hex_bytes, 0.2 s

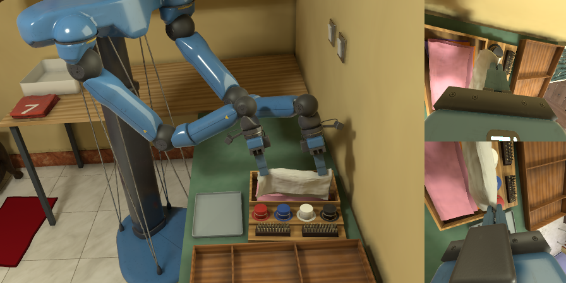R 98 848 1106, 21 90 -38, -9 -37 -92, 8. L 286 849 1087, 19 91 -36, -10 -35 -93, 2. Base. Camera 1798, -5 54 84, 100 9 0

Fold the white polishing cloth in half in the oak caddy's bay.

7E67DA889800800800F357ED7E0886800800800FFF800800800
